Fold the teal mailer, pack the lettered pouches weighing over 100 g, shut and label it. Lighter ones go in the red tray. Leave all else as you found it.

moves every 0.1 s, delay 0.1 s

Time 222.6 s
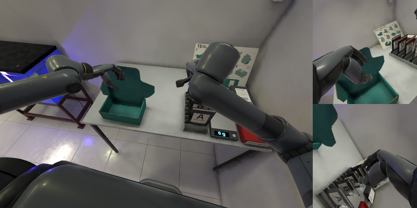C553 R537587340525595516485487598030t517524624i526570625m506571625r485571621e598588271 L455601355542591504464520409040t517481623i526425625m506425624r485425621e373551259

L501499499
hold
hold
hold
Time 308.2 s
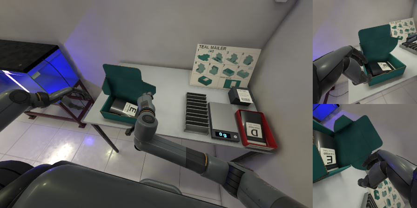C553 R490627340520585548471458586042t516518624i526575625m506576625r485576621e564617258 L411618339552585506482517403040t517481623i526425625m506425624r485425621e377572224

R547497490490511512500t500498500i500502500m500502500r500502500e523505477
R549497490490511513500m500501500e522505474
R550497490491511513500i500502500m500501500r500502500e521504472
R552497490491510512500m500501500
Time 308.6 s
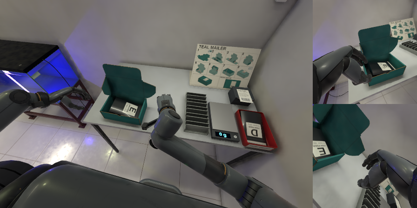C553 R510626335509594533493467594045t516516624i526577625m506578625r485578621e574620247 L411618339552585506482517403040t517481623i526425625m506425624r485425621e377572224

R554497490490510512500t500498500m500502500r500501500
R555498491491510512500m500501500
R555499491491510511500i500501500m500501500r500502500
R555499491491510511500m500501500
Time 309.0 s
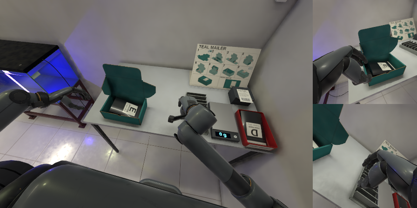C553 R533625331495598520511480597048t516514624i526579625m506579625r485579621e582620234 L411618339552585506482517403040t517481623i526425625m506425624r485425621e377572224

R550499491492509510500e515495478
R531500495496505506500
R511500498
hold
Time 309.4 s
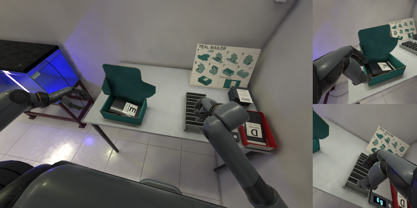C553 R549625327485598513522491597049t516514624i526579625m506580625r484580621e587619225 L411618339552585506482517403040t517481623i526425625m506425624r485425621e377572225

hold
hold
hold
B500500504
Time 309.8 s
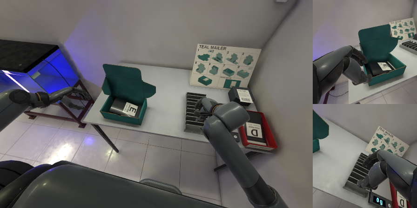C553 R549625327485598513522491597049t516514624i526579625m506580625r484580621e588619225 L411618339552585506482517403040t517481623i526425625m506425624r485425621e377572224

B500500514
B500500531
L498500499 B500500547
R498499501 B500500560
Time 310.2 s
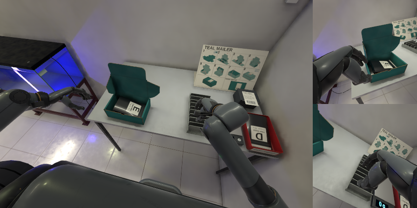C553 R549625327485598513522491597049t516514624i526579625m506580625r484580621e587618223 L411618339552585505482517403040t517481623i526425625m506425624r485425621e377572226

L498500499500499499500 B500500567
R499500500 B500500571
B500500571
B500500567
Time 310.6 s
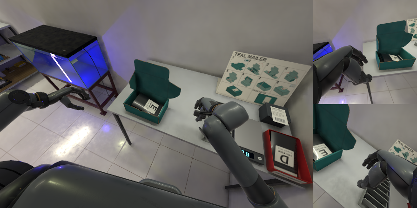C553 R549625328485598513522491597049t516514624i526579625m506580625r484580621e588619222 L411618339552585506483517403040t517481623i526425625m506425624r485425621e377573227

B500500559
B500500548
R501500500 B500500534
R502500500 L502500500 B500500518
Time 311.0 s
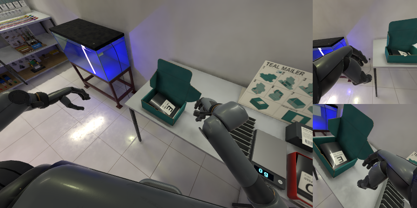C553 R549625328485598513522491597049t516514624i526579625m506580625r484580621e588619224 L411618339552585506483517403040t517481623i526425625m506425624r485425621e378573226

hold
R502500499 L502500501
hold
hold
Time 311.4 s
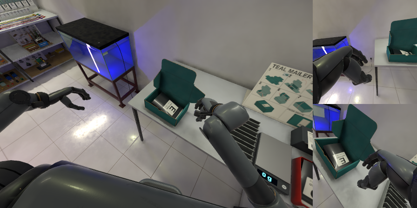C553 R549625327485598513522491597049t516514624i526579625m506580625r484580621e587619225 L411618339552585506483517403040t517481623i526425625m506425624r485425621e377573224

hold
hold
R500504500e500505500 L500504500e500505500
R500512500e500512500 L500512500e500512500
R500520500e500519499 L500520500e500519500
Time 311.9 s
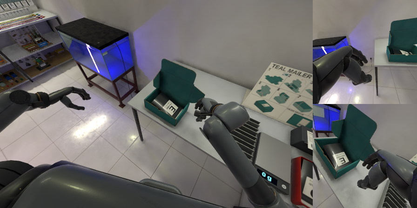C553 R549625327485598513522491597049t516514624i526579625m506580625r484580621e588619225 L411618339552585506483517403040t517481623i526425625m506425624r485425621e377573224

R500525500e500521498 L500525500e500522500
R500526500e500522498 L500526500e500523500
R500523500e500522499 L500523500e500522500
R500521500e500521500 L500521500e500522500
